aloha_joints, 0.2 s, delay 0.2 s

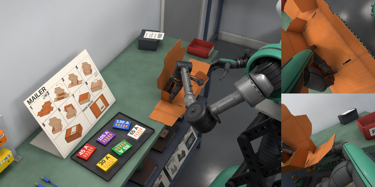R joints -9 16 7 85 102 -55 -28, 416 -180 893, 8 92 -38, 99 -2 15, 79, tips 15 0 125, 21 94 126, 4 94 125, -13 95 122, -27 94 108. L joints 39 38 -56 99 42 -74 -31, 464 154 913, 18 49 -85, -30 85 42, 53, tips 16 -35 123, 20 -49 125, 4 -156 98, -13 -99 122, -28 -67 109. Torso joints 392. Base. Camera -252 1230 2043, 49 -58 -65, -77 -64 -1
[0.676, 0.661, -0.983, 1.731, 0.728, -1.293, -0.543, 0.55, 0.016, -0.035, 0.123, 0.020, -0.049, 0.125, 0.004, -0.156, 0.098, -0.013, -0.099, 0.122, -0.028, -0.067, 0.109, -0.164, 0.288, 0.126, 1.481, 1.779, -0.959, -0.493, 0.83, 0.015, 0.000, 0.125, 0.021, 0.094, 0.126, 0.004, 0.094, 0.125, -0.013, 0.095, 0.122, -0.027, 0.094, 0.108, 0.392, 0.000, 0.000, 0.000]

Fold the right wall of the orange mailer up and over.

[0.691, 0.629, -1.012, 1.682, 0.713, -1.322, -0.558, 0.39, 0.020, -0.061, 0.111, 0.020, -0.039, 0.121, 0.004, -0.152, 0.102, -0.013, -0.099, 0.122, -0.028, -0.067, 0.109, -0.112, 0.544, -0.036, 1.837, 1.359, -0.928, -0.145, 0.83, 0.015, 0.000, 0.125, 0.021, 0.094, 0.125, 0.004, 0.094, 0.125, -0.013, 0.094, 0.122, -0.028, 0.096, 0.106, 0.392, 0.000, 0.000, 0.000]
